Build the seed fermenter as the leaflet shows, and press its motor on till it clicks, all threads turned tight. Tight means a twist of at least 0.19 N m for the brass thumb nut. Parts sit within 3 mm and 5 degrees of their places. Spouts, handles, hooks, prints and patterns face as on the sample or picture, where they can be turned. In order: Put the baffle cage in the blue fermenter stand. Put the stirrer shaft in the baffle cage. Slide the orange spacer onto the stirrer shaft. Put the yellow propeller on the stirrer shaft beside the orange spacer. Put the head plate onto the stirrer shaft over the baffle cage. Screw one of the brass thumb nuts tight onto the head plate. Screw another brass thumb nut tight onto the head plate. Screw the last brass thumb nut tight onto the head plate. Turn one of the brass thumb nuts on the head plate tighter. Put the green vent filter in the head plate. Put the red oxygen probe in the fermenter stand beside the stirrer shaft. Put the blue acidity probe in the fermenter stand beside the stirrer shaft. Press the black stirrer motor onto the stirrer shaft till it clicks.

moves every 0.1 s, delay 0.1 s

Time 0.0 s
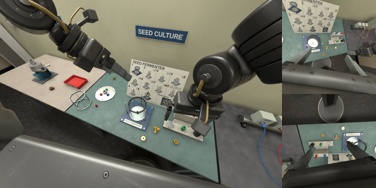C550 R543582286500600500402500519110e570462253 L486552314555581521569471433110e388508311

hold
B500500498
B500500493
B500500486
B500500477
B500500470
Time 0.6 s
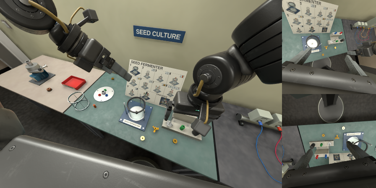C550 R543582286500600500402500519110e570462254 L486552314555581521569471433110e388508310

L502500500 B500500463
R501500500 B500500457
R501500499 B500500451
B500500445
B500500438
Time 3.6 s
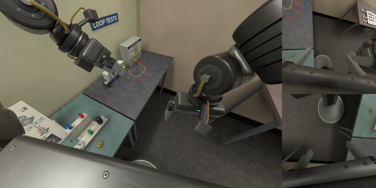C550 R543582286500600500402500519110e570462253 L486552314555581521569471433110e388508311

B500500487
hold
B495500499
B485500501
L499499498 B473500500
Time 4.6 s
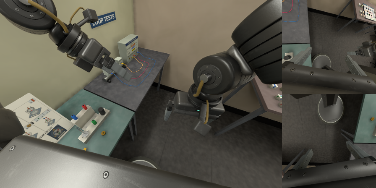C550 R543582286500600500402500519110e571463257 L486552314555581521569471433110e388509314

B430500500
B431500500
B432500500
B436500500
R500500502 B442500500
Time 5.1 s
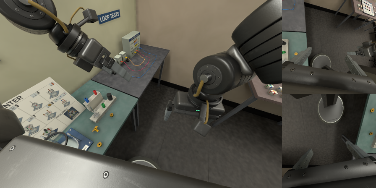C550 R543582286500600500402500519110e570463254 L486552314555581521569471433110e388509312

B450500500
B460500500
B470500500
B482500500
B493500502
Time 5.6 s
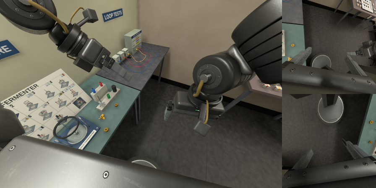C550 R543582286500600501402500519110e571463256 L486552314555581521569471433110e388509313

B500500507
B501500515
B500500525
B500500535
B500500544
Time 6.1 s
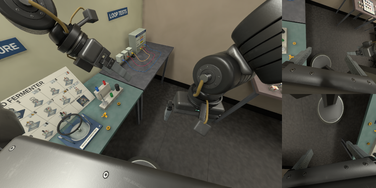C550 R542582286500600500402500519110e570462253 L486552314555581521569471433110e388508311

B500500552
L499500501 B500500560
B500500566
R499500501 B500500572
B500500577
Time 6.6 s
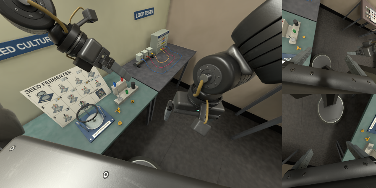C550 R542582286500600500402500519110e571462251 L485552314555581521569471433110e390509314

B500500581
L499500499 B500500585
B500500586
B500500585
B500500585
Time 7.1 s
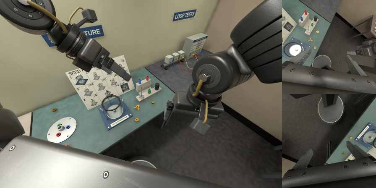C550 R542582286500600500402500519110e570463253 L485552314555581521569471433110e387509311

B500500583
B500500581
B500500576
B500500570
B500500564
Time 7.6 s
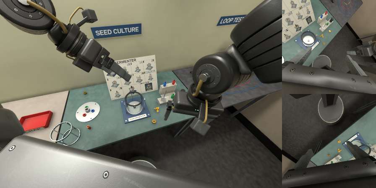C550 R542582286500600500402500519110e571463252 L485552314555581521569471433110e390509314

R501500499 B500500557
L502500500 B500500549
B500500541
R501500500 B500500532
B500500523
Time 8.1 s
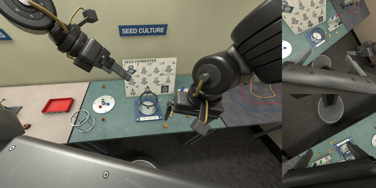C550 R542582286500600500402500519110e571463253 L486552314555581521569471433110e389509313

B500500513
R501500499
hold
R501500500
L501500500
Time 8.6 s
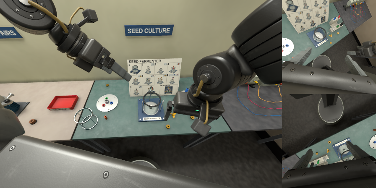C550 R543582286500600500402500519110e570463253 L486552314555581521569471433110e388509311

hold
hold
L496504501500500501465
L492509503499501502500e490499490
L487514505499501503500e482487474
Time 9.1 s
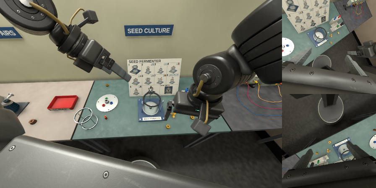C550 R543582286500600500402500519110e570463254 L485553315554582521569471433106e388509311

L484516505499501503500e480476462
L482517505499500504500e484473461
L480519506499500504500e490474463
L478523508499501505500e494477467
L475525509498501505500e495487478
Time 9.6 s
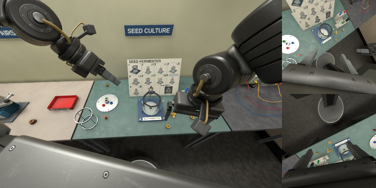C550 R543582286500600500402500519110e570463254 L476562318549585518569475433075e380499295

L471529509498501506500e493502492
L466534510498501507500e488519506
L462540510497501508500e483535515
L461541510497502509500e481544518
L461540509498502509500e483544514
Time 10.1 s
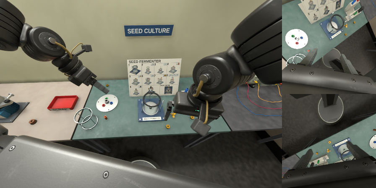C550 R543583286500600500402500519110e570463254 L460580322539591513570480432075e375503292

L460540508498501509500e485538508
L460540506498501509500
L460540504498502509500e489532502
L461539503498502509500
L460540501498501509500
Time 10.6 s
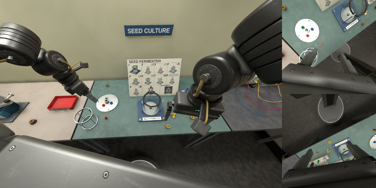C550 R543582286500600500402500519110e570463254 L437603326524597508570488430075e365526296

L460540499498501509500
L461540496498502509500
L461540495498502509500
L462541495497501508500
L465541495498501508500
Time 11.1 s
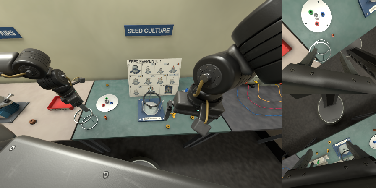C550 R543582286500600500402500519110e570463254 L418622324511599503569495428075e361536293

L471540496498502508500
L480534497499501507500e501517505
L491524499499501504500e502515506
L498515499
hold
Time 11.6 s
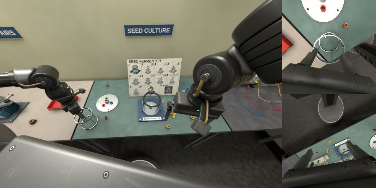C550 R543582286500600500402500519110e570463253 L407639322500600500568499427075e360546293

hold
hold
hold
L501503500500498500500
L501508500500497500500
L501512500501497501500
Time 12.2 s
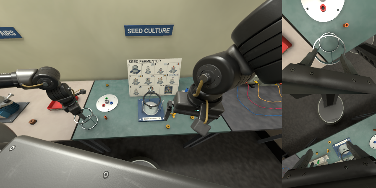C550 R543582286500600500402500519110e570463254 L408641323500600500569500428075e360547295

L500514500501497501500e501510503
L501513500
L500510499500499500517
L500505500
hold
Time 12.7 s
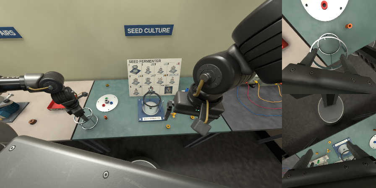C550 R543582286500600500402500519110e570462253 L408646322499600500572501430075e361550296

hold
hold
hold
L501498500
L501493500
L502487500
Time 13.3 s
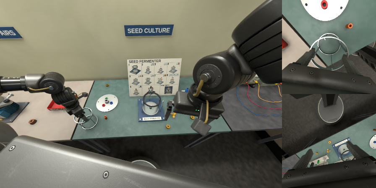C550 R543582286500600500402500519110e570462253 L408647322499600500572501430089e361550296

L511481502500502500500
L522476505500503500500
L535473509500504500500
L545471511500504500500
L550472512500504500500e539474541
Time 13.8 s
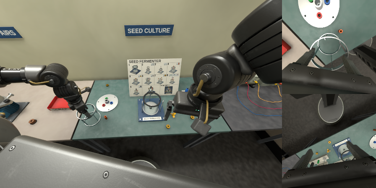C550 R543582286500600500402500519110e571462253 L421634326500600501568501427089e369543306

L550473512500504500500
L550474512500504500500
L551474512500504500500
L551475513500504500500e550468527
L552476513500504500500e551465522
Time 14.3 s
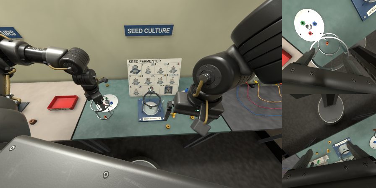C550 R543582286500600500402500519110e570463254 L447621332499600501563501422089e392529324

L551476512500504500500e548471517
L551476512500504499500e547479514
L551476512500504499500
L552477513500505500500
L551479512500505500500
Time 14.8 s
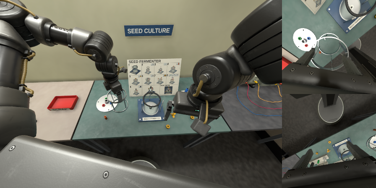C550 R543582286500600500402500519110e570463254 L471610339500600500557500418089e412519331

L552479513500504500500
L553480513501504500500
L553482513501504499500
L554484513500505499500e551490496
L554488513500505500500
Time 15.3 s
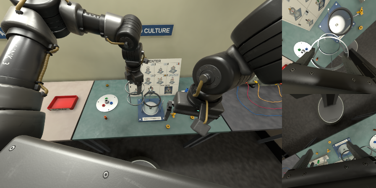C550 R542582286500600500402500519110e570463254 L498600346500600500551500414089e438513333

L553494513501506500500
L550503512501506500500
L539515510501505500500
L526524506500504500500
L511525503500503499500
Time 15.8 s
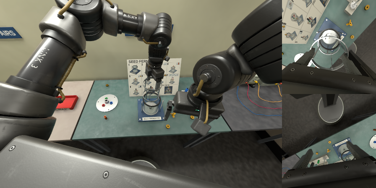C550 R542582286500600500402500519110e570462253 L522602352499600500542501409089e465514331

L502519502
L498510500
hold
hold
hold
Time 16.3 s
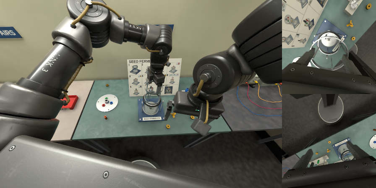C550 R543582286500600500402500519110e570462253 L524609352500600500540500408089e469520332

hold
hold
L499503501
L499506501
L499508500
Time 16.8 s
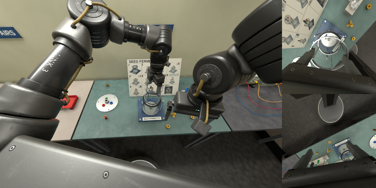C550 R543582286500600500402500519110e570462253 L524610353500600500540500409089e469520332

L499508500
L499514500
L500520500
L500526499
L500528500
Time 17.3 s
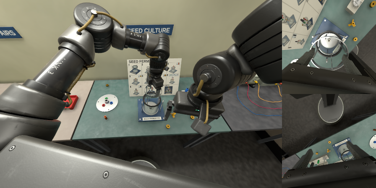C550 R543582286500600500402500519110e570462253 L524617353500600500540500409089e469525334

L500530500
L500530500
L500530499
L500529499
L500527500
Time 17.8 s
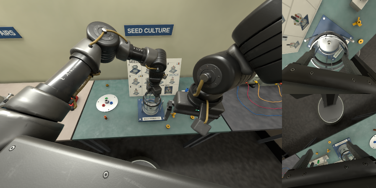C550 R543582286500600500402500519110e570462253 L524633352500600500540500408089e471536336

L500523500
L500516500
L500509499
L500503499
hold
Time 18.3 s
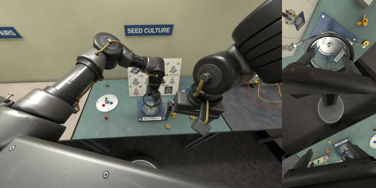C550 R543582286500600500402500519110e570462253 L524642353500600500540500409089e472543336

hold
hold
L500500500500500500490
L500500500500500500490
L500500500500500500490
L500500500500500500496
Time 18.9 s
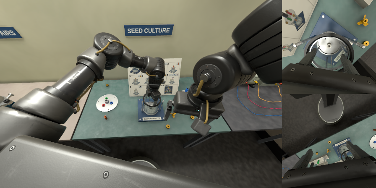C550 R543582286500600500402500519110e570463253 L524643353500600501540501409079e472543337

hold
hold
R501501502500502501460 L499496500
R504504505500505502460e513504511 L499490500
R508507509500509504460e525507518 L500483500
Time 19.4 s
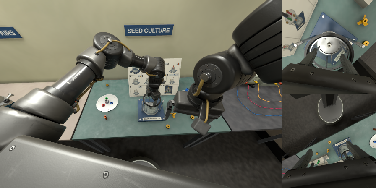C550 R543583286499600500402499521104e571463254 L524642353500600501540501409075e472543337

R510510512500512506460e534511522 L500477501
R512511514500514507467e542516524 L494475503502497497500
R512512515500516508500e550522525 L484477506506493493500
R511511515500517508500e554526524 L473481510508491490500e449483509
R510511515500518508500e552529520 L465484513509489489500
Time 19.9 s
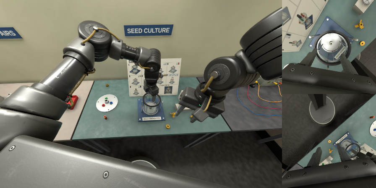C550 R549589294486599501412487546050e595473268 L517630355508599509548504412075e458533339

R510511515500518508500e550531516 L460485514510488488500
R511511515501518508500e549534513 L459486514510488488500
R512510515501518508500e547536510 L458486515510489488500
R511510514500518508500e545537507 L458486516510489488500
R510510514500518508500e542539504 L457487516510488488500
